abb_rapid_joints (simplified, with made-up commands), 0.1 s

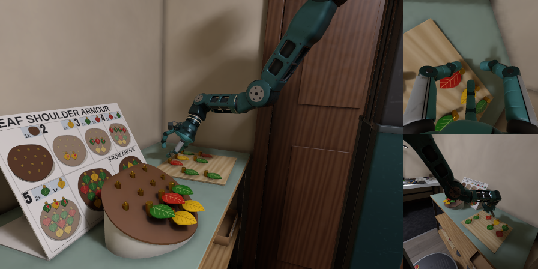R joints 17 22 63 37 -85 24, 595 -53 64, 63 4 -78, 45 -84 31, 43, tips 0 -30 152, 25 15 152, -26 15 153. Torso joints 771. Base. Camera 99 794 356, 38 -90 -22, -92 -40 5
MoveAbsJ [16.9,22.4,62.7,37.4,-85.0,24.0], v10, fine, tool0;
g_MoveTo 42.6;
Set_thumb [0.0,-29.7,152.3];
Set_index [25.4,14.7,152.3];
Set_middle [-25.7,14.8,152.7];
Set_torso [770.7];
Set_base [0.0,0.0,0.0];

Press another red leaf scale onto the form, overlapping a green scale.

MoveAbsJ [16.9,21.9,65.5,37.3,-86.9,25.5], v150, fine, tool0;
g_MoveTo 42.8;
Set_index [25.7,14.3,152.3];
Set_middle [-26.2,15.3,152.9];
Set_torso [752.9];
